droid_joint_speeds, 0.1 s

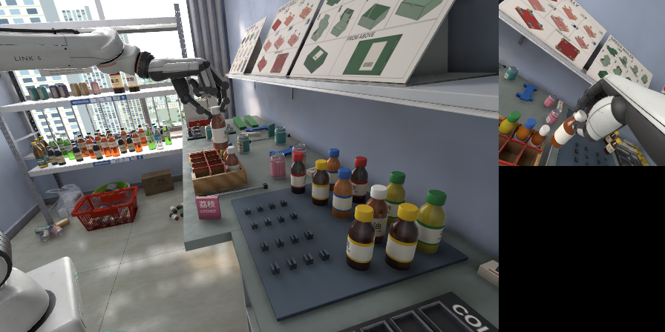R joints -6 -13 104 -61 46 45, 649 -51 1109, 41 -20 -89, 79 -40 46, 20, tips 22 42 176, 33 82 178, 9 85 178, -14 60 80, -31 59 72. Torso joints 305. Base. Camera 291 -667 1219, 55 74 -39, 78 -63 -8

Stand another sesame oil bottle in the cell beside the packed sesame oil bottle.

[-0.26, 0.07, -0.07, -0.24, 0.24, 0.18, 0.96, 0.000, 0.000, 0.000, 0.000, 0.000, 0.000, 0.000, 0.000, 0.000, 0.000, 0.000, 0.000, 0.000, 0.000, 0.000, 0.000, 0.000, 0.000, 0.00]
